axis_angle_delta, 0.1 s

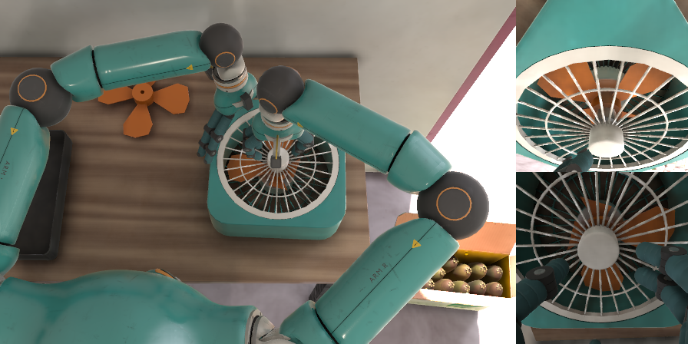R 440 -191 153, 0 -1 -100, -10 99 -1, 55, tips 0 -37 145, 12 36 146, -12 36 146. L 491 -128 118, -17 -19 -97, 72 -69 0, 126, tips 0 101 126, 12 -102 129, -12 -102 129. Base. Camera 22 -201 1156, 35 4 -94, 12 -99 0

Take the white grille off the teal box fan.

right position: 0.0 -0.1 -0.2; rotation: 0.60 -0.80 0.08 0.1; gripper: 5.6; thumb: 0.0 0.0 0.0; index: 0.0 0.1 0.0; middle: 0.0 0.1 0.0
left position: 0.1 -0.1 -0.2; rotation: -0.71 -0.22 -0.67 0.1; thumb: 0.0 0.0 0.0; index: 0.0 -0.1 -0.1; middle: 0.0 -0.1 -0.1
base: 0.0 0.0 0.0
